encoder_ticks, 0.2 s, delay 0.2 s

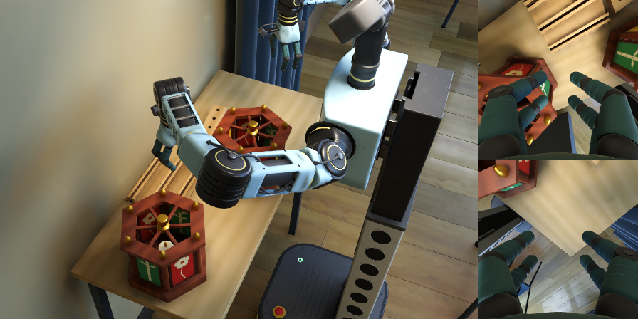R joints 93 73 -67 135 -70 107 -68, 321 -240 279, 0 0 -100, 69 -72 0, 59, tips 19 -38 131, 19 38 131, -19 38 131, -19 -38 131. L joints 130 54 -123 110 -69 84 -71, 444 239 245, 0 0 -100, -48 -88 0, 28, tips 18 22 131, 19 -22 131, -19 -22 131, -19 22 131. Torso joints 695. Base. Camera -65 1085 1285, 25 -64 -73, -92 -39 2
3105,2878,1288,3587,1248,3269,1272,59,19,-38,131,19,38,131,-19,38,131,-19,-38,131,3532,2667,646,3295,1268,3002,1235,28,18,22,131,19,-22,131,-19,-22,131,-19,22,131,695,0,0,2048

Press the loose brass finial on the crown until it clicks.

done
